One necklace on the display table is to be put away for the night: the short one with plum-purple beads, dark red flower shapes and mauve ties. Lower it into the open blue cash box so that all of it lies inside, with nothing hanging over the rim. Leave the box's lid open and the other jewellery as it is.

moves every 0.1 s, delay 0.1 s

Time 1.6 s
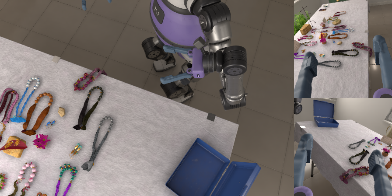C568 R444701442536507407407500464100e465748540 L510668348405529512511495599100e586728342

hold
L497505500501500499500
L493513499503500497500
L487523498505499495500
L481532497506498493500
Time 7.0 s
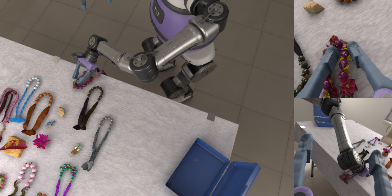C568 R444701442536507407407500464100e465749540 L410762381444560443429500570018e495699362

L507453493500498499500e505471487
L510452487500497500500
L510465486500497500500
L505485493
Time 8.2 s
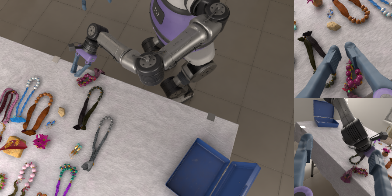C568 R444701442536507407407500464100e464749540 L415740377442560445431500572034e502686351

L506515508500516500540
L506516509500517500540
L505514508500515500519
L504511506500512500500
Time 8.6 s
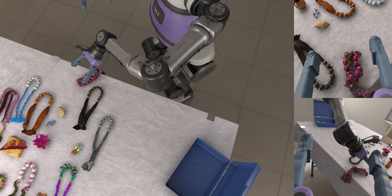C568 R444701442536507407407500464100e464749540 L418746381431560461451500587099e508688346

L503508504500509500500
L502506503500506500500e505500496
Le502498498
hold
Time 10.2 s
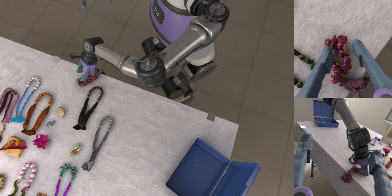C568 R444701442536507407407500464100e464749540 L415762386455587478457500590034e501689352

L499511502
L499510503
L500509503
L500511503500500500466
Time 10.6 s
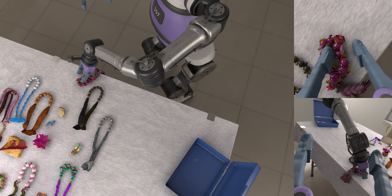C568 R444701442536507407407500464100e464749540 L415766387455586478456500590035e500692354

L500510502
L502507500
hold
hold
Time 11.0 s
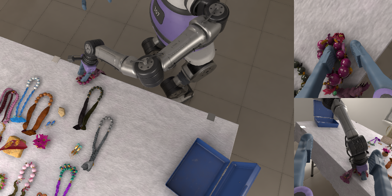C568 R444701442536507407407500464100e464749540 L415769388454586478457500590017e500693354

hold
hold
hold
hold
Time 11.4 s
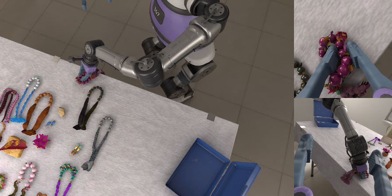C568 R444701442536507407407500464100e464749540 L415769387455586478457500590015e500693354

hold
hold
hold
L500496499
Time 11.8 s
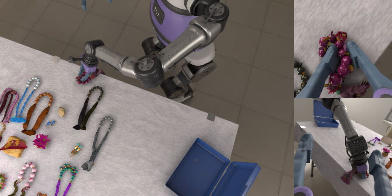C568 R444701442536507407407500464100e464749540 L415769387455586478457500590015e500693354

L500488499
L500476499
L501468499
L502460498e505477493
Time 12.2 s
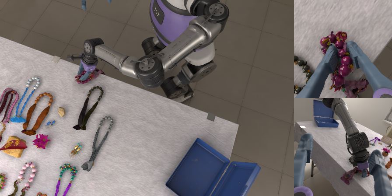C568 R444701442536507407407500464100e464749540 L415762387454586478457500590017e501688352

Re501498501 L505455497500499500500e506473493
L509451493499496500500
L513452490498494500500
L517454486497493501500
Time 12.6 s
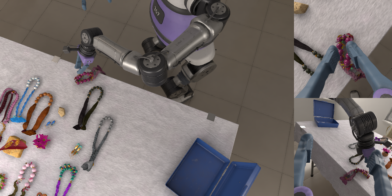C568 R444701442536507407407500464100e464749540 L418741385455586476453500588000e505677348

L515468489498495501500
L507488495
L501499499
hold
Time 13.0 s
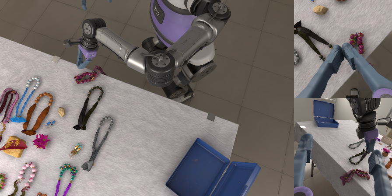C568 R444701442536507407407500464100e464749540 L423730381455585471448502586000e508673346

hold
L500500500
L499503502500500500530
L495509506501501499500
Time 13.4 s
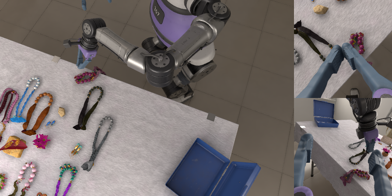C568 R444701442536507407407500464100e464749540 L423730381455585471448502586000e508673346

L491519512502504498500
L489530516503506496500
L488537517503507495500
L490539515503508495500
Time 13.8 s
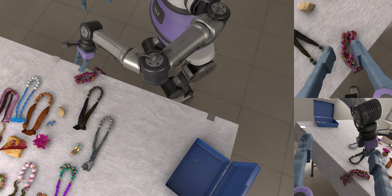C568 R444701442536507407407500464100e464749540 L418743388459588478455501589030e502679351

L493539511503507496500
L496536505502504498500
L499533502
L500528502e499512503
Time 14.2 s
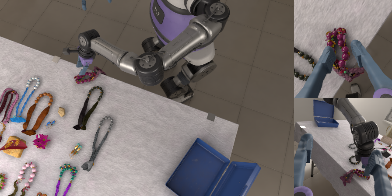C568 R444701442536507407407500464100e464749540 L416757391461591483461500592030e500686353

L500523501e499509503
L500519500e497508504
L499515501
L499509501
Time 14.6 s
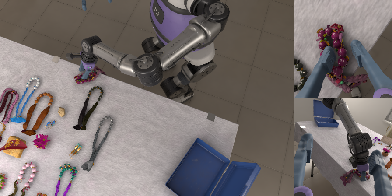C568 R444701442536507407407500464100e464749540 L416768391461590483461500592030e499692356

L500505500501500500470
L501504500
hold
hold
hold
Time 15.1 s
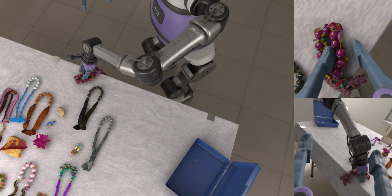C568 R444701442536507407407500464100e464749540 L416769392461590484462500592030e499693356

hold
L500503500
hold
hold
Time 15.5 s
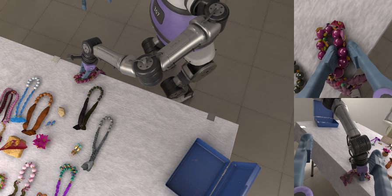C568 R444701442536507407407500464100e464749540 L416769391461591484461500592015e499693355

hold
L496498498
L492493496
L488485493
L487480492
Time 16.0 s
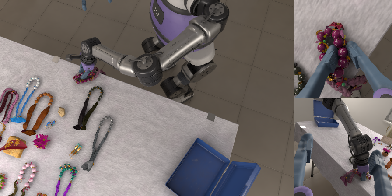C568 R444701442536507407407500464100e464749540 L414768390461591484462500592015e498692356

L486476491
L486474491
L487471491
L489469491499500500500
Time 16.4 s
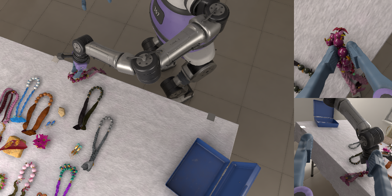C568 R444701442536507407407500464100e464749540 L408756386461591484461499592015e497687357

L491467491
L495466491499499500500
L499465489499497501500
L503464488499496501500
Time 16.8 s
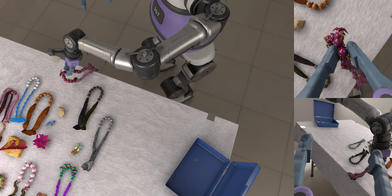C568 R444701442536507407407500464100e464749540 L404743383461591483461501592015e497682357

L510463486499495501500
L518463485498494501500
L526465482498493500500e520476483
L533468480498492500500
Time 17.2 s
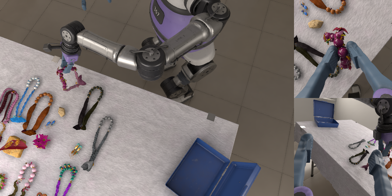C568 R444701442536507407407500464100e464749540 L410725376461589477453502588015e504671350

L539473478498491501500
L542479477498491501500
L544483476497491501500
L545487476497490501500
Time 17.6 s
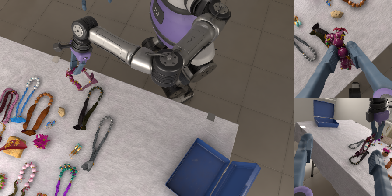C568 R444701442536507407407500464100e464749540 L428713366462587470442503581015e519665339

L546490475497489501500
L546492474497489500500
L546494474497488500500
L547496474497488501500
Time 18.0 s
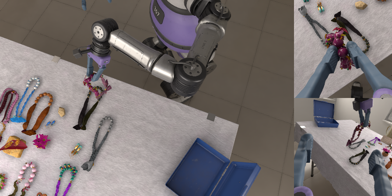C568 R444701442536507407407500464100e464749540 L448709354466585460429505571015e535665331

L547497473497488501500e541502488
L547498473497488501500e541504490
L546499473497488501500e541508492
L546500472497488501500
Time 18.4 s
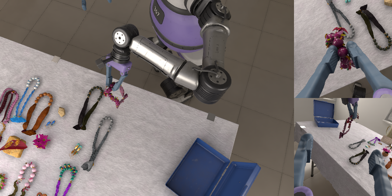C568 R444701442536507407407500464100e464749540 L468707343471582451418505557015e554667326

L546500472497488501500
L545500472497488501500
L545501471496488501500
L545501471496488501500
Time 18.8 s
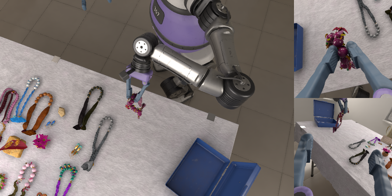C568 R444701442536507407407500464100e464749540 L489707330479579443409505541015e574674325

L545501471497488502500
L545501471497488501500
L544502471497489501500
L543502471497489501500
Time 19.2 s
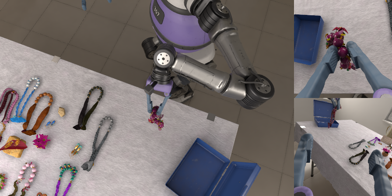C568 R444701442536507407407500464100e464749540 L509708316488576436403505523015e593683330

L544501471497490501500
L544502470497490501500e533523520
L543502470497490501500e529522520
L542502470497491501500
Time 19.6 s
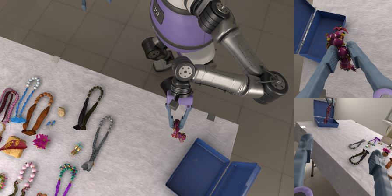C568 R444701442536507407407500464100e464749540 L526708305496573432401503510015e605691336

L543502470497492501500
L542501470498493501500
L538501472498493501500e516512518
L533502475498494501500e512511515
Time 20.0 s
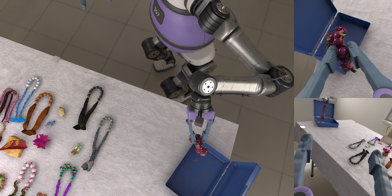C568 R444701442536507407407500464100e464749540 L545709291503571430400501497015e617697346

L527502480498496500500e510507512
L523501484499497500500e507505509
L516500488
L511500492499499500500
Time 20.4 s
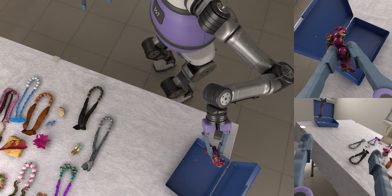C568 R444701442536507407407500464100e464749540 L559710280508570429401500490015e622701352

L506500496499499500500
hold
hold
hold
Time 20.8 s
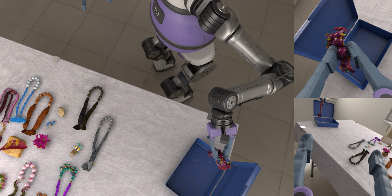C568 R444701442536507407407500464100e464749540 L561710279508569428401500489015e623701353

hold
hold
L499507500
L499516499
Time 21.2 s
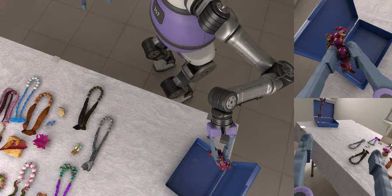C568 R444701442536507407407500464100e464749540 L561711279508569428401500489015e623701353

L498526498
L497534497501501500500e503504505
L494538494502501500500e500504501
L491540490503501501500e495501495
